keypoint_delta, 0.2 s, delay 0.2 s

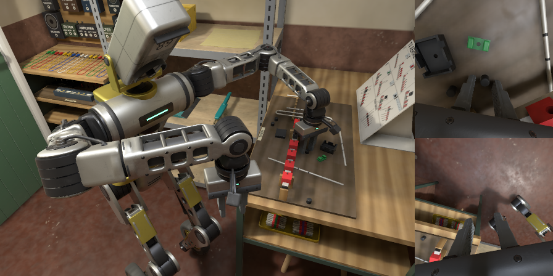R 29 536 421, 0 100 0, -98 0 -18, 35. L 327 701 813, -1 100 0, -91 0 -42, 29. Base. Camera 1547, -3 61 79, 100 5 0

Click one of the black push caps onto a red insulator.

R500500500 L499502501528500511476499487 B500500500
